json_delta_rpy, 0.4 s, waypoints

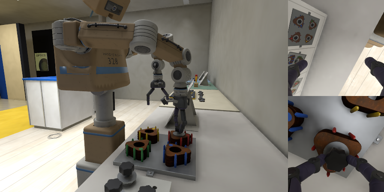R 435 -98 89, -1 0 -100, -44 90 0, 31, tips 0 -24 145, 0 24 146. L 277 185 136, 0 0 -100, -92 -40 0, 102, tips 0 60 146, 0 -59 147. Base. Camera 484 -810 352, -28 94 -17, 96 29 0

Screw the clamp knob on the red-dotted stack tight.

{"right": {"position": {"x": 0.8, "y": 1.6, "z": 0.6}, "rotation": {"roll": -0.1, "pitch": -0.4, "yaw": -28.2}, "grip": 0.13, "thumb": {"thumb_x": 0.0, "thumb_y": 22.4, "thumb_z": -9.0}, "index": {"index_x": 0.0, "index_y": -32.0, "index_z": -13.5}}, "left": {"position": {"x": 0.1, "y": 0.1, "z": -0.2}, "thumb": {"thumb_x": 0.0, "thumb_y": 0.5, "thumb_z": 0.0}, "index": {"index_x": 0.0, "index_y": -0.8, "index_z": -0.1}}, "base": {"forward": 0.1, "left": 0.0, "turn_left": 0.0}}
